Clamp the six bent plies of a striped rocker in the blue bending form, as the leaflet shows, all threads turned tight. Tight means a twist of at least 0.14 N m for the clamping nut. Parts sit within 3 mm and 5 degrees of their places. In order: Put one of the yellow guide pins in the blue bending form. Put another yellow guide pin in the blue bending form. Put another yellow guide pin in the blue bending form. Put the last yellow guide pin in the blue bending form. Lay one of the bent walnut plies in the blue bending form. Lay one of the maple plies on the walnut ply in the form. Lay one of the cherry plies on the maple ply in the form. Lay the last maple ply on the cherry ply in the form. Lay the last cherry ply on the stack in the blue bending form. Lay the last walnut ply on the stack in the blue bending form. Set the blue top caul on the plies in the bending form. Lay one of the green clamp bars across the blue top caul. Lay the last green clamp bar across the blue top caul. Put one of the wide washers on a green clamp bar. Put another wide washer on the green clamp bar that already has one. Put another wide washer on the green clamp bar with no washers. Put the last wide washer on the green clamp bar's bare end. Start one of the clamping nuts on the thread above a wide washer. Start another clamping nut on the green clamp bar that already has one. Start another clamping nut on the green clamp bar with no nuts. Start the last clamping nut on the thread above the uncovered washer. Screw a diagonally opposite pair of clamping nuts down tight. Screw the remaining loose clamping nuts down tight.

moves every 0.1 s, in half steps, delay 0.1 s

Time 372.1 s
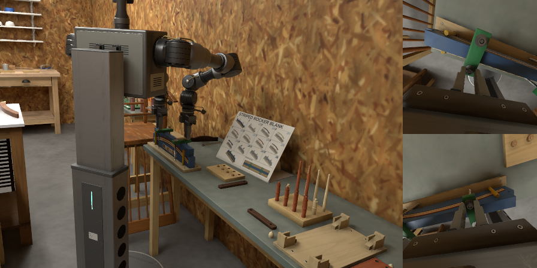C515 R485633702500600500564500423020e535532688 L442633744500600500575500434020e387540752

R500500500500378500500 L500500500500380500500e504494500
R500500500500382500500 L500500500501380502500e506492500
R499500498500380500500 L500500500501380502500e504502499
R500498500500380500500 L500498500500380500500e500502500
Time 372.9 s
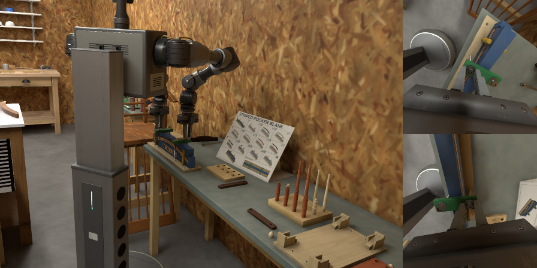C515 R485633702500600500564500577020e532527691 L442633744500600500552501585020e388539752

R500498500500380500500e503504497 L500498500501380502500e502500499
R500500500500380500500 L498500501502378499500e498498501
R500500500498380501500 L500500500502380499500e503492501
R500498500500406500500 L499500498500406500500
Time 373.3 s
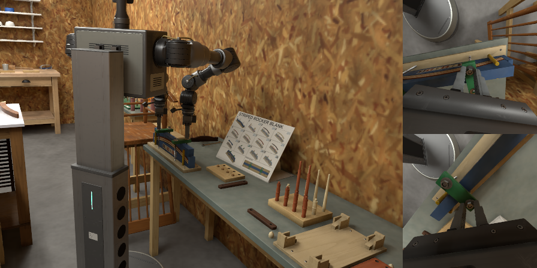C515 R485633702500600500483500599020e532526691 L442633744500600500468500595020e388539752

R498500501500450500500 L500498500500452500500
R500500500 L500500500
hold
L500500500500500500500
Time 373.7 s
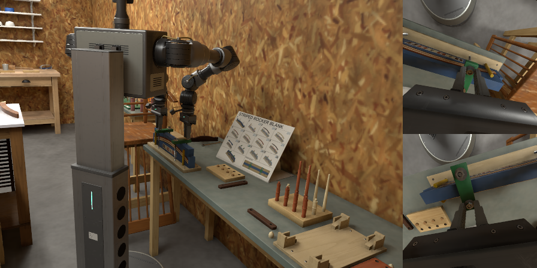C515 R485633702500600500452500588020e532525692 L442633744500600500440500580020e388540752

hold
R499500498500500500480 L500500500500500500480
hold
hold
R500500500
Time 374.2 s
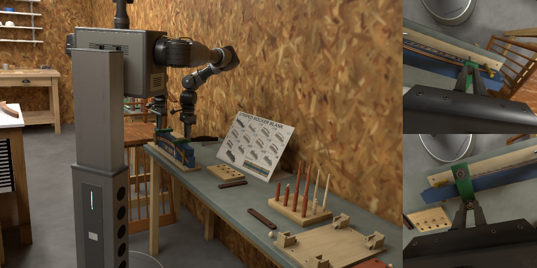C515 R485633702500600500452500588012e532525692 L442633744499600500440500580012e388540752

R500500500500508500500 L499500498500508500500
R500500500500550500500 L499500498500548500500
R500500500500592500500 L499500498500592500500
R500500500500614500500 L499500498500612500500e512472502
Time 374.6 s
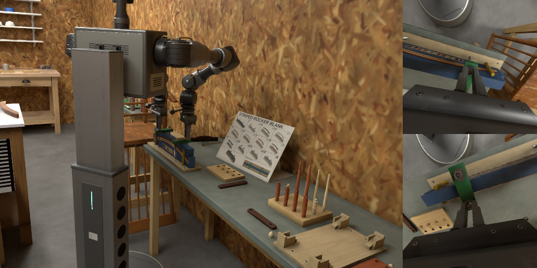C515 R485633702500600500475500597012e533527691 L442633744500600500460500592012e388538752

R500500500500620500500 L499500498498618501500
R500500500500618500500 L501500497498618501500
R500500500500620500500 L501500497498620501500e516468498
R500500500500620500500 L501500497498620501500
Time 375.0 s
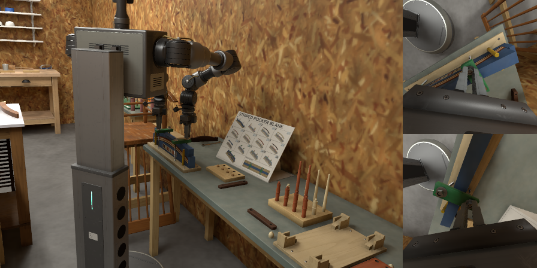C515 R485633702500600500556500583012e535531688 L442633744500600500543500590012e391531752

R500500500500620500500 L499500498500618500500
R500500500500620500500e504512494 L499500498500618500500e522466495
R500500500500620500500 L499500498498618501500
R500500500500620500500 L499500498498618501500e511480496
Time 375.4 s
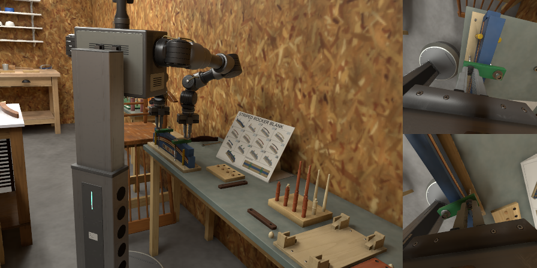C515 R485633702500600500600500509012e536534687 L442633744500600500597500526012e395525751

R500500500500620500500 L499500498498618501500
R500500500500620500500 L499500498498620501500e504498499
R500500500500620500500 L499500498500618500500e496506501
R500500500499622498500 L499500498498620501500e498506501
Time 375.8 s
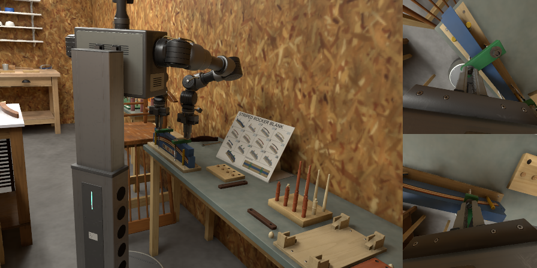C515 R485633702500600500571500430012e537538685 L442633744500600500582500443012e396523751

R500500500500620500500 L499500498498618501500e500502500
R500500500500618500500e499494503 L499500498500618500500e500500500
R500500500500618500500e496488506 L499500498500618500500e501498502
R500500500500620500500 L499500498498618501500e500502500
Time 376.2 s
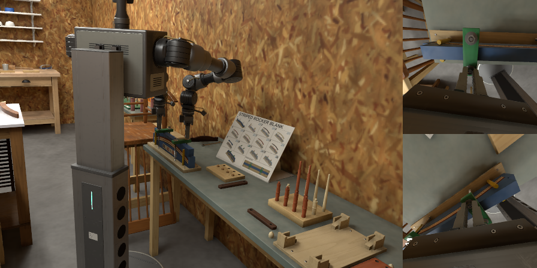C515 R485633702500600500492500400012e537538685 L442633744500600500510501400012e396523751

R500500500500620500500e501506497 L499500498498618501500e498504501
R500500500500620500500e497494503 L499500498498620501500e500498500
R500500500500620500500 L499500498498620501500e500502500
R500500500500620500500 L499500498498618501500
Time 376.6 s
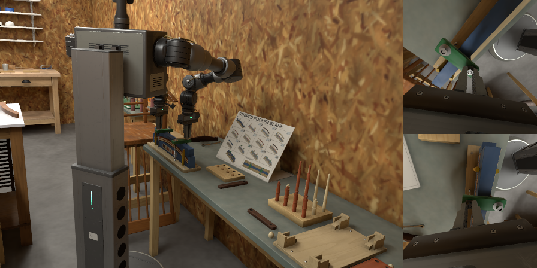C515 R485633702500600500419500441012e537538685 L442633744500600500431500428012e396523751

R500500500500614500500e502512495 L499500498498610501500
R500500500500572500500 L499500498498570501500
hold
L499500498500504500500
